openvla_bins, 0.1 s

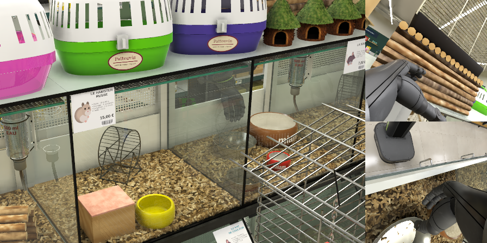R 168 -13 1820, 3 98 -19, 51 15 85, 32, tips 12 17 105, 18 62 105, 3 62 105, -10 62 102, -23 64 92. L 299 -482 1906, -63 36 -68, -69 14 71, 81, tips 13 10 103, 18 -89 104, 3 -90 105, -11 -90 102, -24 -88 86. Camera 797, 1 -92 -40

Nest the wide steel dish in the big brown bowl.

129 130 127 128 119 123 102 128 128 128 128 128 128 128 128 128 128 128 128 128 128 128 128 128 128 128 128 128 255 128 128 128 128 128 128 128 128 128 128 128 128 128 128 128
